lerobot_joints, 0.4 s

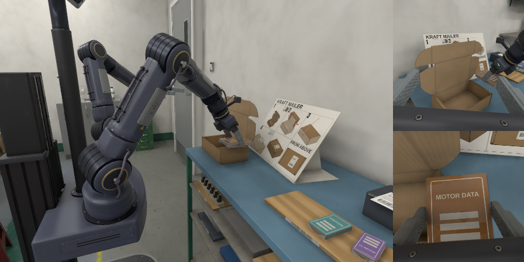R joints -23 35 10 91 -54 47 60, 564 -23 128, 52 1 -86, 1 -100 0, 90. L joints 33 -7 -12 114 75 77 58, 412 318 302, 77 -64 -7, -64 -77 -2, 110. Torso joints 407. Base. Camera 104 -805 406, 33 91 -26, 94 -35 0
{"right_j1.pos": -23.1, "right_j2.pos": 35.3, "right_j3.pos": 9.5, "right_j4.pos": 91.3, "right_j5.pos": -53.7, "right_j6.pos": 46.8, "right_j7.pos": 59.7, "right_grip.pos": 82, "left_j1.pos": 33.0, "left_j2.pos": -6.6, "left_j3.pos": -12.1, "left_j4.pos": 114.3, "left_j5.pos": 75.0, "left_j6.pos": 77.2, "left_j7.pos": 58.0, "left_grip.pos": 100, "t1.pos": 406.8, "forward.pos": 0.0, "left.pos": 0.0, "turn_left.pos": 0.0}

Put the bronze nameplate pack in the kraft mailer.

{"right_j1.pos": -31.7, "right_j2.pos": 47.0, "right_j3.pos": 9.5, "right_j4.pos": 77.6, "right_j5.pos": -53.1, "right_j6.pos": 53.2, "right_j7.pos": 63.5, "right_grip.pos": 73, "left_j1.pos": 33.0, "left_j2.pos": -6.5, "left_j3.pos": -12.1, "left_j4.pos": 114.3, "left_j5.pos": 75.0, "left_j6.pos": 77.3, "left_j7.pos": 57.9, "left_grip.pos": 100, "t1.pos": 406.9, "forward.pos": -0.1, "left.pos": 0.0, "turn_left.pos": 0.0}
